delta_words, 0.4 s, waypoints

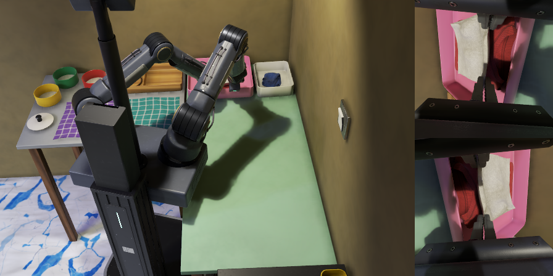R 41 1314 1784, -8 73 68, -1 -68 73, 3. L -69 1314 1783, 3 73 68, 1 68 -73, 3. Base. Camera 1368, -4 68 73, 100 6 0

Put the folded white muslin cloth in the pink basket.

R away 3 tipaway 0 open 11 L away 3 tipaway 0 open 10 B500500500
